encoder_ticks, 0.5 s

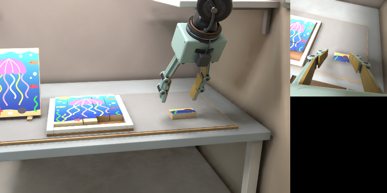R joints 50 47 102 66 28 66, 707 -574 834, 50 7 -86, 10 -99 -2, 91. Torso joints 76. Base. Camera -298 -250 1164, 93 -20 -31, -20 -98 2
2613,2588,3214,2796,2367,2795,91,76,0,0,2048

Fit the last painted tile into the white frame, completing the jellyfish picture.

2615,2611,3212,2894,2343,2724,91,76,0,0,2048
